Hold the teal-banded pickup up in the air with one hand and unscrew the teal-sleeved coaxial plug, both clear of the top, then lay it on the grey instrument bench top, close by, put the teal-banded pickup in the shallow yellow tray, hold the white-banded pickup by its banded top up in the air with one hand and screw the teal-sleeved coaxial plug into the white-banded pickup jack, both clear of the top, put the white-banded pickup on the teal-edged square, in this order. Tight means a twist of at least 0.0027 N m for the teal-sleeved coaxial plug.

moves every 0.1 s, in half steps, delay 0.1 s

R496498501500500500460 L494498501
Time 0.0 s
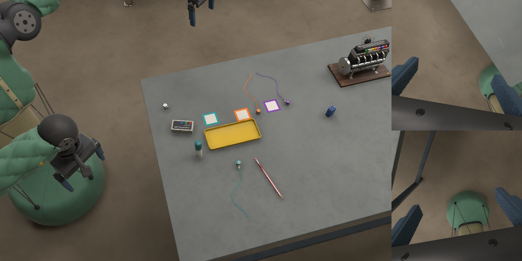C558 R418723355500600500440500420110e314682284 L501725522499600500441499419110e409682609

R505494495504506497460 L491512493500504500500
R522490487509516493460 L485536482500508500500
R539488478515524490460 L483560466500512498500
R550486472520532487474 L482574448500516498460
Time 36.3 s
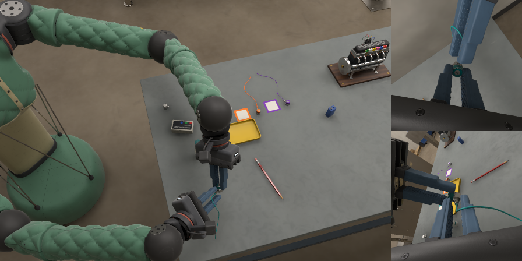C558 R510722339557539572540564434014e360741321 L512723344507585448418534546014e463721481

R498496500562542580500
R496496501562542578500e514482510
R496496501562542578500
R496494499562544580500
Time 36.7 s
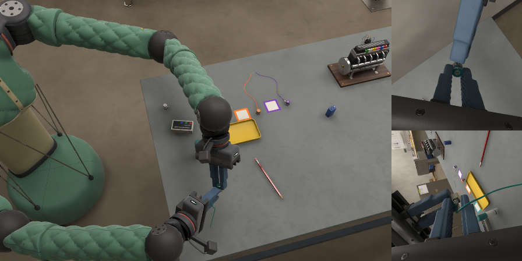C558 R510722340557540572476592468014e359739321 L512723344507585448418534546014e463721481

R496496501562544578500
R496496501562544578500e513484506
R496498501563544582500
R495496497563544582500
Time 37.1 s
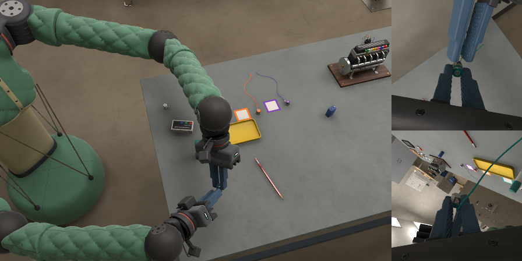C558 R510722340557540572423557529014e358737319 L512723344507585448418534546014e463721481

R496496501565544581500
R496494501565546581500e511484508
R496494501565546583500
R496494499565544581500e502454490
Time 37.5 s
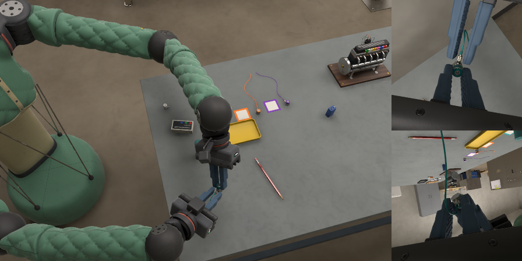C558 R510722340557540572427485566014e358736318 L512723344507585448418534546014e463721481

R496496501555538569486e497440480
R495494495530524540500
R496496499510508513500
hold
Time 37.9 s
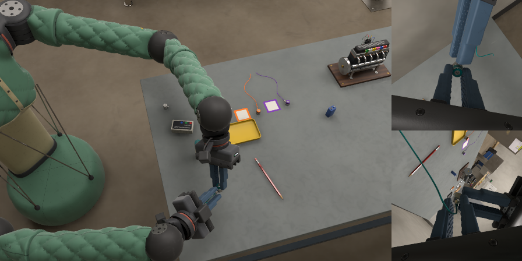C558 R510722340557540572457440567005e355729313 L512722344507585448418534546014e463721481

R496496501490492487500
R496496499465476457500e517500522
R496494499445462429500
R494494499437456416500
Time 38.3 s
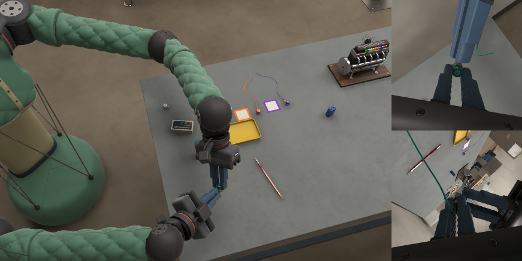C558 R510722340557540572439462569005e355729313 L512723343507585448418534546014e463721481

R496496499435454417500e522506527
R496496499435454417500e528520538
R496496499435456419500e536538551
R496498499435456417500
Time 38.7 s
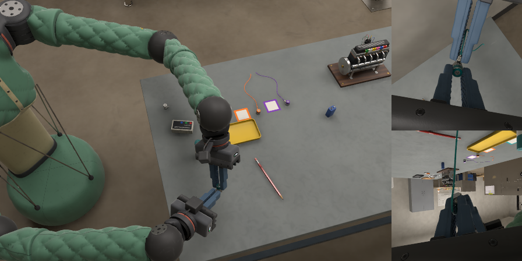C558 R510722339557540572418537544005e358736317 L512722343507585448418534546014e463721481

R496496499437454416500
R495494497437456418500
R493494497438456420500
R493496497438458422500e517492518
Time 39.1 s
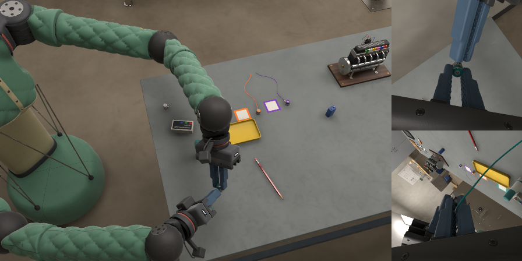C558 R510722340557539572445584497005e359739320 L512723343507585448418534546014e463721481

R496496499438458420500
R495496497438458420500
R495494497438458422500
R495494497438456420500e515488516
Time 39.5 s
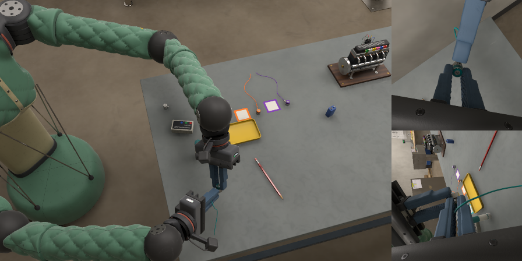C558 R510722339557540572506586449005e359740321 L512723343506585448418534546014e463721481

R496494501438456420500
R496494501438456420500
R496496501438456420500
R496496501440460424500e516492516
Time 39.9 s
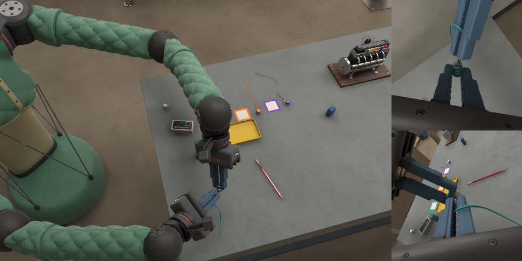C558 R510722339557540572563535431005e360740322 L512723344507585448418534546014e463721481

R496496499462474449500
R496494499485490480500
R496496499497498496500
hold
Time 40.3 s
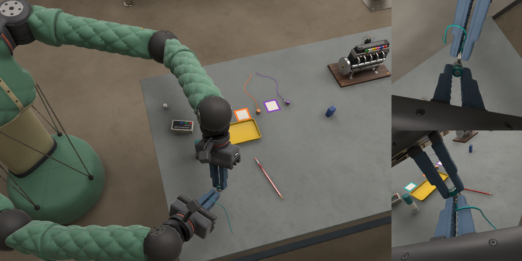C558 R510722339557540572581489442005e360741322 L512723344507585448418534546014e463721481

R496496501
hold
hold
hold
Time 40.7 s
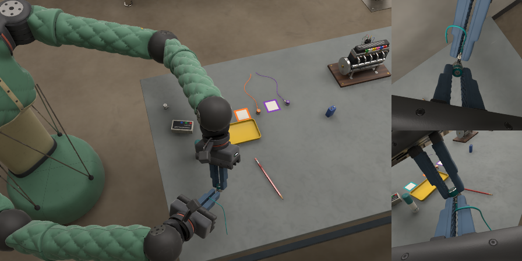C558 R510722339557540572581489442005e360741322 L512723344507585448418534546014e463721481

hold
R493496497517512520500 L506502513
R493494497532524542500 L516510528
R493494497545532560500 L525514545502500500500
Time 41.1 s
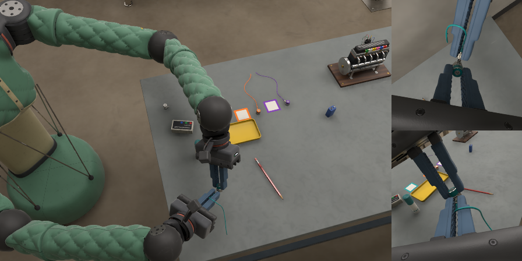C558 R509722339557539572578501437005e360741322 L514723345507585448418534546014e464722484

R496494499555536569500e509480507 L525514557504502499500
R495496497557538570500 L522512566508502501500
R493494495557540572500 L519512572512502500500
R494494499558540574500 L513508575516502502500
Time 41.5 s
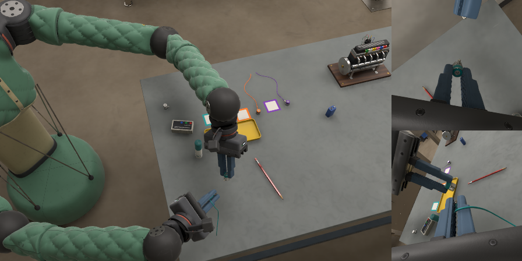C558 R509721338557540572544560433005e359740320 L519727358506587452418532548014e464723493

R493494497558540574500 L510506579516502502500e502494528
R493494497560540574500 L508504582516502502500e502490530
R493494497557540572500 L508504582514502500500e502494530
R495496497558540574500 L508504580514502500500e500498530
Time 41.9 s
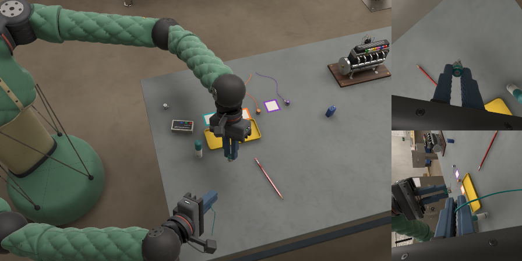C558 R509721338557540572492590457005e358739320 L522729372505592461419527552014e465722500

R495496497558540574500 L508504580516502502500e498498529
R493496497557540572500 L508502580516502502500e498498527
R493494497560542574500 L506502580516502502500e498494529
R493494497560542574500 L506504580514502502500
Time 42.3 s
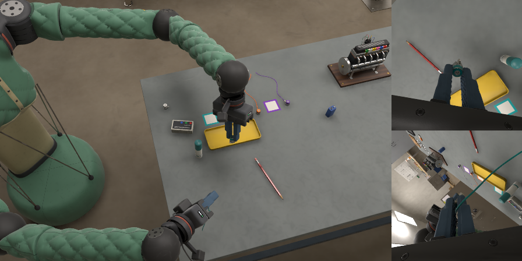C558 R508721337557540572439579505005e358738318 L524731389504596471419520556014e465720511

R496494499560540574500e511482508 L508506582514502502500
R496496499558540574500 L508514580516502502500
R494498501551536569500 L505522574516502500500
R490512514529520548500 L504538566516502500500
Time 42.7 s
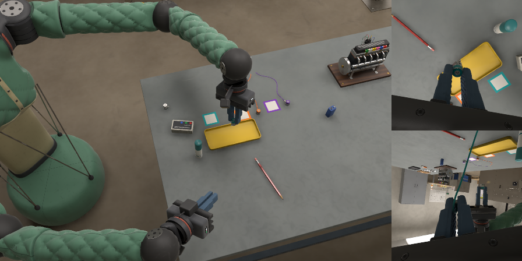C558 R508721337557539572418526551005e357737317 L526733407502598481420513559014e464719521

R484530531501500520500 L504550554514502502500
R480550545485486508500 L502564540514502502500
R478560554479480509500 L502570526514502502500
R476568558477478509500e528494526 L500570512512502500500
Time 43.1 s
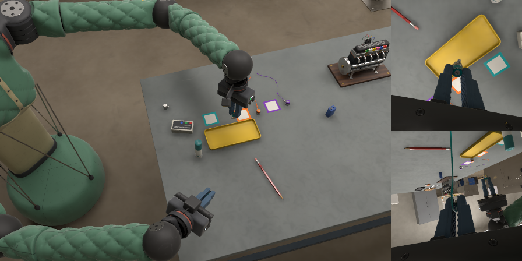C558 R505729344549548573416503555005e357738318 L528746419502600493421506561014e462723528

R476570558477476509500 L497566505510500501500
R475572552479476509500 L496558501506500501500e501520480
R477576550479474511500 L496548499
R478578544481474511500 L496540501
